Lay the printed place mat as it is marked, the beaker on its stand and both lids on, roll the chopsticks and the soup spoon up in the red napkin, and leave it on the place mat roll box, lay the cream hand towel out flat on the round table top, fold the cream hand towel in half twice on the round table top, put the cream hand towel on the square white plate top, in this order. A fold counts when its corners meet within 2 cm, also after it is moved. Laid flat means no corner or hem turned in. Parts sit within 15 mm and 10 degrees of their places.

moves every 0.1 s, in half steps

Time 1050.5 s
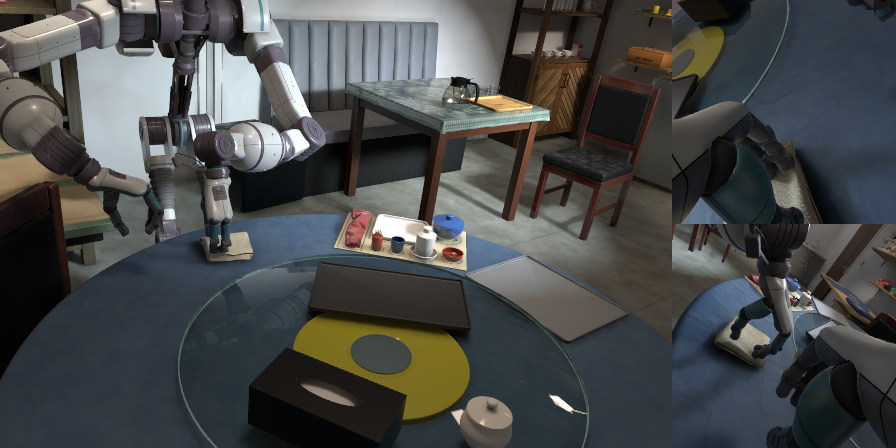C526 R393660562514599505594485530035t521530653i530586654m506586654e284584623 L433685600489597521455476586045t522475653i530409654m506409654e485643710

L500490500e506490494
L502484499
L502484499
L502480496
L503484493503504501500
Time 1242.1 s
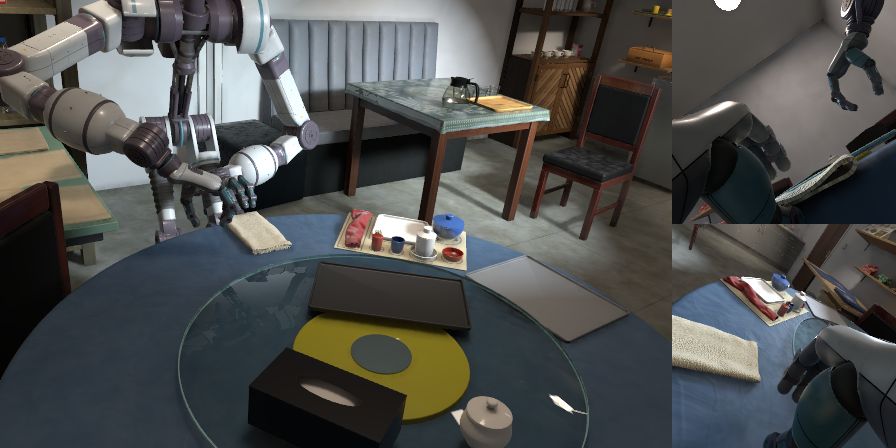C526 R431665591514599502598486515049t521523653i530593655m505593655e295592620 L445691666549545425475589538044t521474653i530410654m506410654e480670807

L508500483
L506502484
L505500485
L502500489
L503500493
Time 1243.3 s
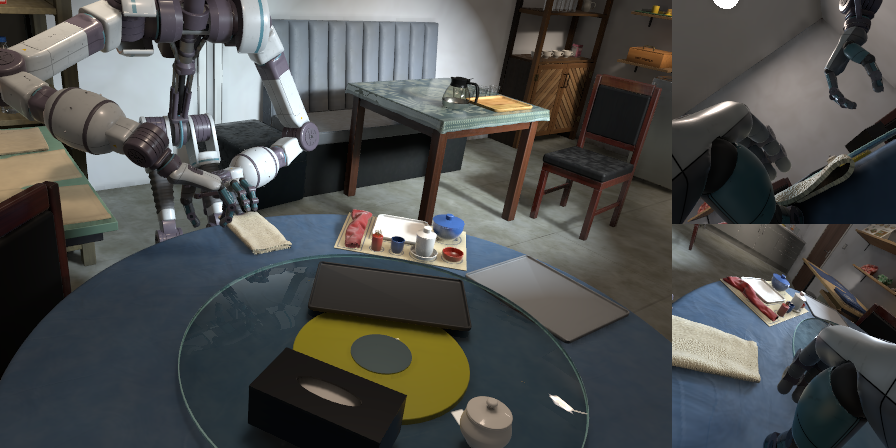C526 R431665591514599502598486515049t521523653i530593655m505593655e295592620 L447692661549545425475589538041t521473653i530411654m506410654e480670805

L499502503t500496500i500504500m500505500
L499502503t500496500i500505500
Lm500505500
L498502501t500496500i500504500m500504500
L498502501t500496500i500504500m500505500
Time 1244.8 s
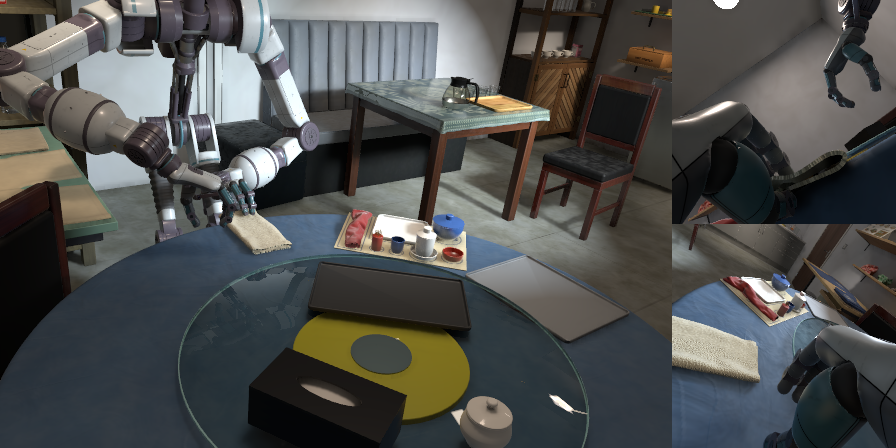C526 R431665591514599502598486515049t521523653i530593655m505593655e295592620 L446693663549545425475589538007t519455652i530427654m506429653e480670805

L498504501i500511497
L499504503t505487496m501503499
hold
Lt504488496i499509497
Lm500504499
hold
Lt504487496i499510497
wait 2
Lm500504499
Lt504486496
L500500500i500511496m500505498
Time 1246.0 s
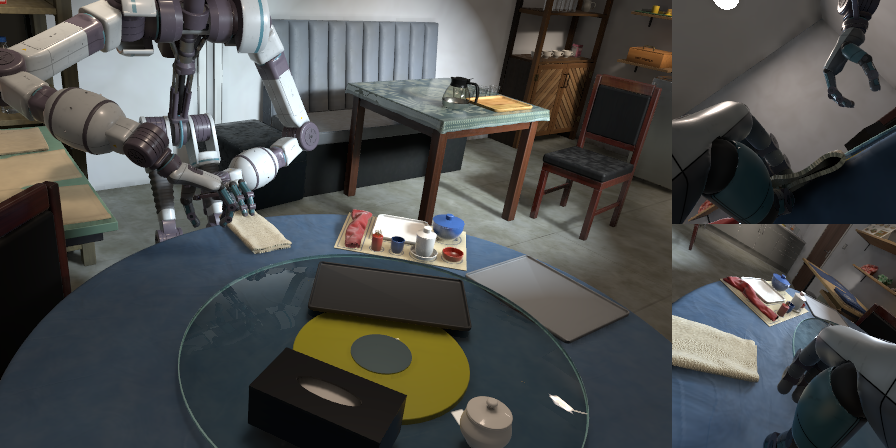C526 R431665591514599502598486515049t521523653i530593655m505593655e295592620 L446694663549545425475589538002t519453651i529429654m506430654e479670805

L499498498503500501500
L501494497504500502500t504486495m500505498
L501488497505500504500
L503484498508500505500
L503482498508500505500t504486495
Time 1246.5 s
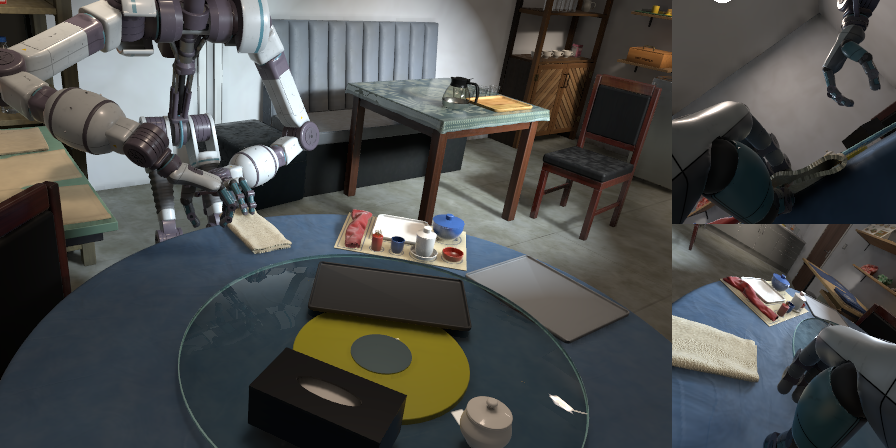C526 R431665591514599502598486515049t521523653i530593655m505593655e295592620 L446692663548549427474587541002t519452652i530430654m506430653e480670806

L503482498508500505500
L502482496508500505500
L502482496509500506500
L502480496507500507500
L504480495509500506500
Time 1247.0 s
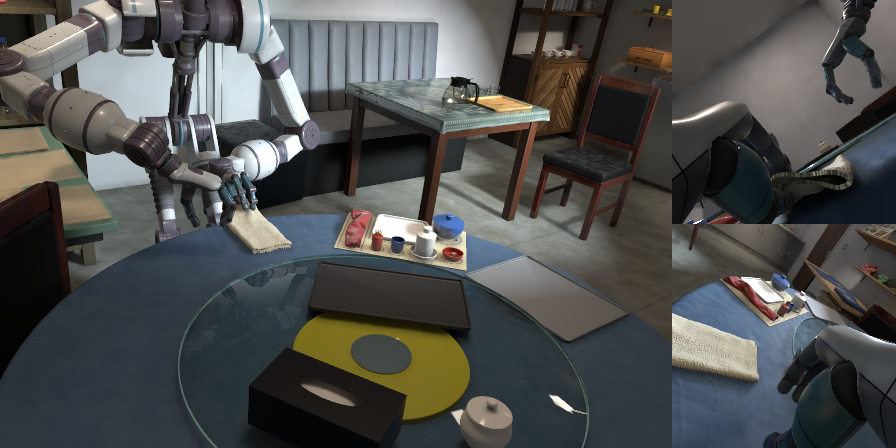C526 R431665591514599502598486515049t521523653i530593655m505593655e295592620 L446687662545556431469583547002t519452652i530430654m506431653e480670806

L507480493510500505500
L508480490513500508500
L508480490514500510500e508500487
L507480488514500510500e509500485
L508480487515500509500
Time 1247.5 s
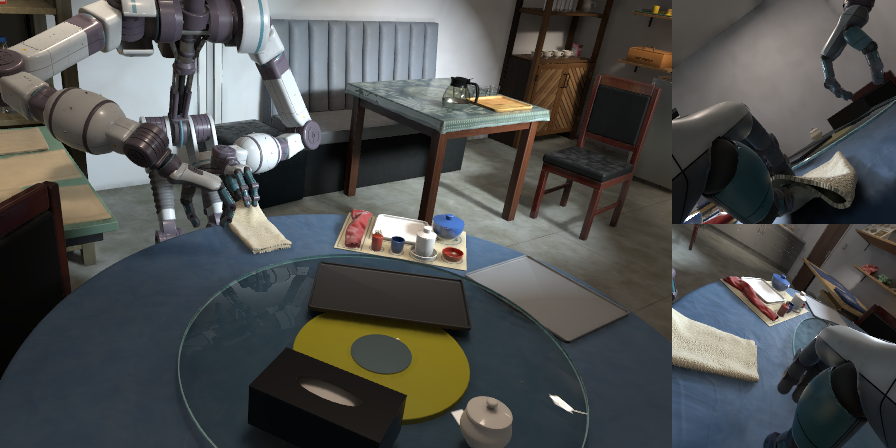C526 R431665591514599502598486515049t521523653i530593655m505593655e295592620 L448683660541567438464575556002t519453652i530430654m506431653e482670804

L509478485515500509500
L508480487514500510500
L508480487514500510500
L509480485515500509500
L510482482515500509500
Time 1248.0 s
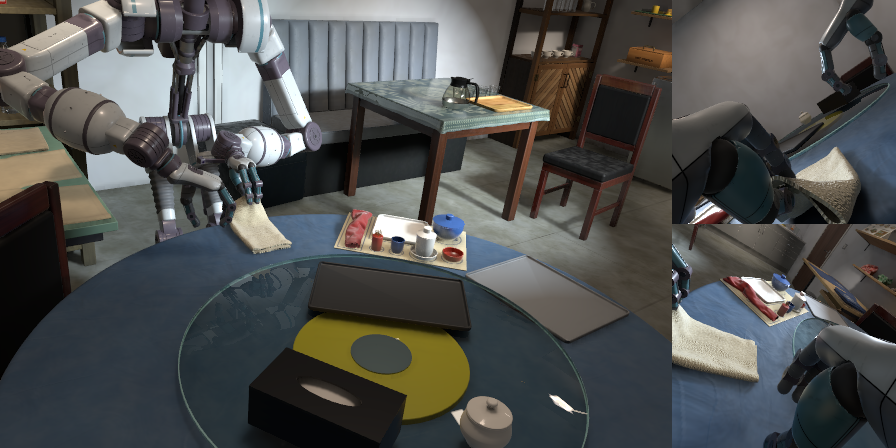C526 R431665591514599502598486515049t521523653i530593655m505593655e295592620 L450678657535577447458563565002t519453652i530431654m506431653e483670799

L511484481514502510500
L512484482514502510500
L514484481515500509500
L513484480515500509500e512498456
L512484478515500509500
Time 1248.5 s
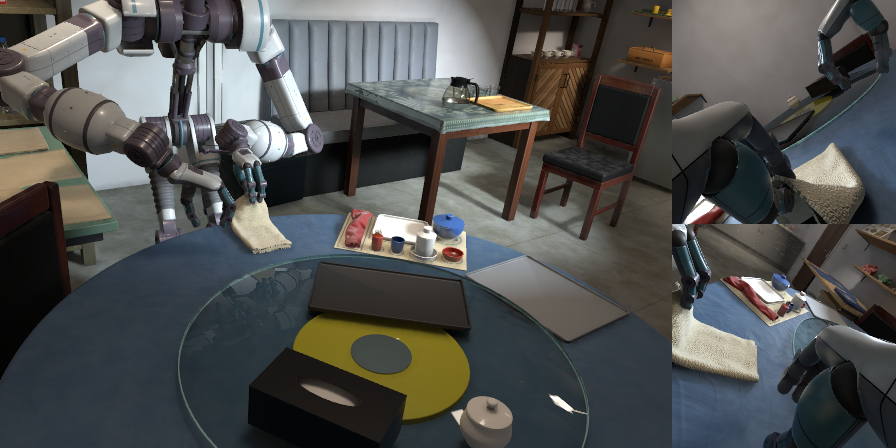C526 R431665591514599502598486515049t521523653i530593655m505593655e295592620 L453675652528586457454551573002t519453652i530431653m506432653e485670790

L513486480515500509500
L511486481517500511500
L513488480515502509500t504484495
L515490479514502510500
L514492477514500510500i499510497
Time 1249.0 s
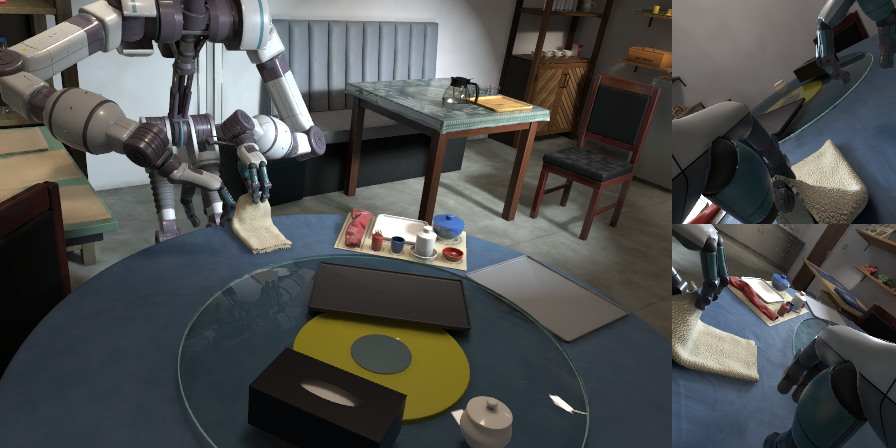C526 R431665591514599502598486515049t521523653i530593655m505593655e295592620 L456672648520593469451537579002t519454652i530431653m506432653e487669780

L514492477515500509500m500504499e508492454
L510494482512500507500
Lt504483494i500510496
L502502499t504482494m501504499
L500500500500500500500i500510496
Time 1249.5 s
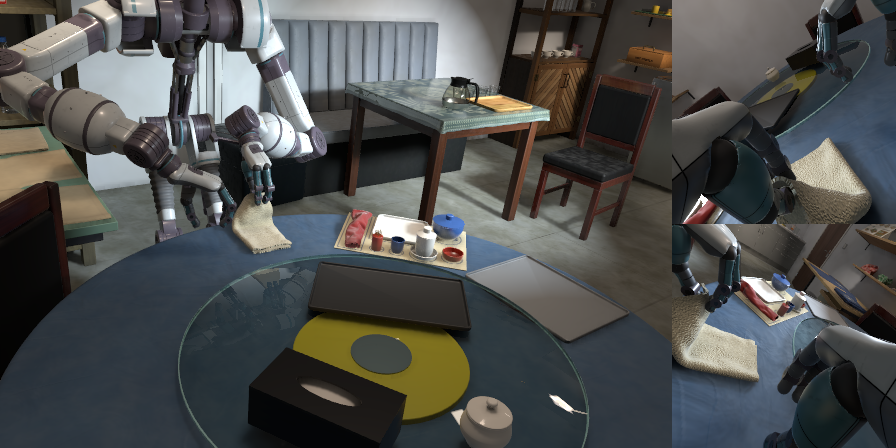C526 R431665591514599502598486515049t521523653i530593655m505593655e295592620 L457671644515596476449528581001t519454653i530432653m506433653e488668773

Lt504482494
hold
hold
L506500491507500503500
L511498483512500507500
